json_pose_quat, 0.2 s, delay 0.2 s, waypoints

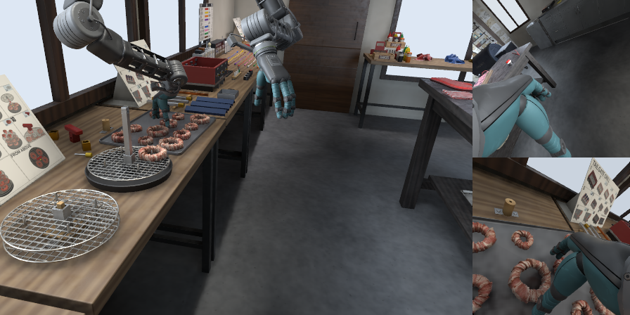R 39 -86 919, 0 1 -100, -100 -9 0, 96, tips 15 -10 124, 24 103 125, 6 103 126, -10 40 66. L 562 45 1102, 0 0 -100, -100 0 0, 96, tips 15 12 123, 21 -106 124, 4 -106 125, -13 -107 122. Base. Camera 1310 -490 1368, -78 46 -42, 49 87 5
{"right": {"position": [0.039, -0.086, 0.919], "rotation": [0.002, -0.737, 0.676, 0.006], "gripper": 0.096, "thumb": [0.015, -0.010, 0.124], "index": [0.024, 0.103, 0.125], "middle": [0.006, 0.103, 0.126], "ring": [-0.010, 0.040, 0.066]}, "left": {"position": [0.562, 0.045, 1.102], "rotation": [0.000, -0.707, 0.707, 0.000], "gripper": 0.096, "thumb": [0.015, 0.012, 0.123], "index": [0.021, -0.106, 0.124], "middle": [0.004, -0.106, 0.125], "ring": [-0.013, -0.107, 0.122]}, "base": [0.000, 0.000, 0.000]}

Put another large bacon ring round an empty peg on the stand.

{"right": {"position": [0.044, -0.104, 0.883], "rotation": [0.002, -0.736, 0.676, 0.005], "thumb": [0.015, -0.009, 0.124], "index": [0.024, 0.102, 0.126]}, "left": {"position": [0.561, 0.045, 1.102]}}
